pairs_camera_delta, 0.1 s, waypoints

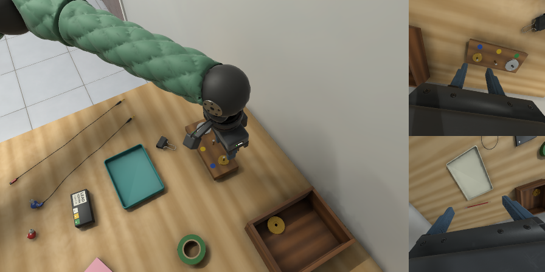R 161 368 237, 0 53 85, -35 -80 49, 110. L 50 25 639, 8 49 87, -46 -76 46, 42. Base. Camera 655, 0 -53 -85

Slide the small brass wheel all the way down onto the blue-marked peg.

R: position x=+0 y=+0 z=+1 rotation rx=+0.0 ry=+0.0 rz=+0.0 | L: position x=+0 y=-3 z=-6 rotation rx=-0.2 ry=-0.1 rz=-0.2 | base forward=+0 left=+0 turn_left=+0.0
